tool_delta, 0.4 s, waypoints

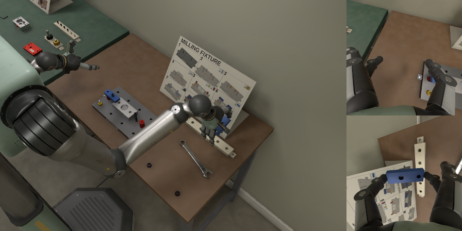R 193 995 684, 44 86 26, -64 50 -59, 80, tips 0 -47 145, 23 83 143, 0 50 147, -23 82 143. L -407 984 1031, 43 64 64, 84 -1 -55, 97, tips 0 58 145, 23 -99 133, 0 -56 147, -23 -102 129. Base. Camera 1158, 0 81 59, 100 0 0

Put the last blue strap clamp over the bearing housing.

R499500498500500500485t500505500i500500500m500491500r500500500 L500499499t500500500i500496496m500500500r500501500 B404564502
